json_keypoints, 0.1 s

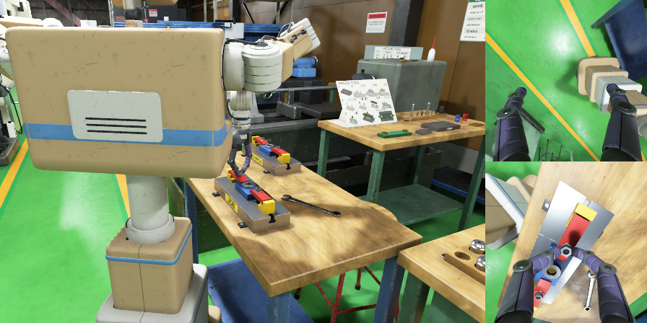R 286 -208 100, 0 0 -100, 82 -57 0, 16, tips 0 -16 146, 0 16 146. L 325 400 220, 0 0 -100, 0 -100 0, 126, tips 0 75 146, 0 -74 147. Base. Camera -751 -318 520, 93 9 -35, 10 -99 1
{"right": {"points": [286.5, -208.5, 219.8, 271.5, -198.3, 99.8, 300.8, -218.4, 99.7], "thumb": [0.0, -16.0, 146.1], "index": [0.0, 16.2, 146.4]}, "left": {"points": [324.8, 399.7, 340.4, 324.7, 326.5, 220.5, 324.6, 472.6, 220.4], "thumb": [0.0, 74.6, 146.0], "index": [0.0, -74.0, 146.6]}, "base": [0.0, 0.0, 0.000]}

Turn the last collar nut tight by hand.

{"right": {"points": [286.6, -208.3, 219.8, 278.9, -201.4, 99.8, 293.4, -215.1, 99.7], "thumb": [0.0, -11.5, 144.2], "index": [0.0, 9.7, 143.9]}, "left": {"points": [325.0, 399.4, 340.5, 324.8, 326.3, 220.5, 324.8, 472.4, 220.5]}}
